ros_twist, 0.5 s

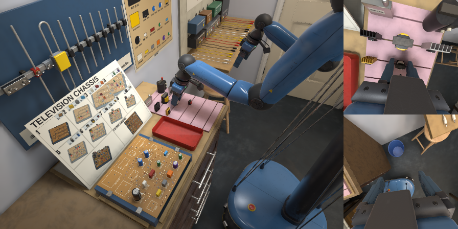R 456 -159 117, 30 0 -96, 0 -100 0, 94. L 583 239 43, 25 5 -97, 21 -98 0, 36. Base. Camera 64 842 707, 49 -53 -69, -76 -64 -4

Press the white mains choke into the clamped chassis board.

right_twist: {linear: {x: 0.000, y: 0.000, z: 0.000}, angular: {x: 0.00, y: 0.00, z: 0.00}}
right_gripper: {position: 0.094}
left_twist: {linear: {x: -0.001, y: -0.001, z: -0.006}, angular: {x: 0.00, y: 0.00, z: 0.00}}
left_gripper: {position: 0.000}
cmd_vel: {linear: {x: 0.000, y: 0.000}, angular: {z: 0.000}}
